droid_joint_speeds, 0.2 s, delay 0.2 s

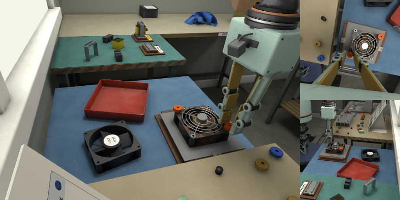R joints -45 55 104 0 21 -51, 579 541 92, 0 0 -100, 99 10 0, 33. Torso joints 162. Camera 266 866 413, 78 -25 -57, -27 -96 6

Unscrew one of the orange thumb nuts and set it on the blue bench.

[0.00, 0.00, 0.00, -0.01, 0.00, 1.54, 0.81, 0.000]
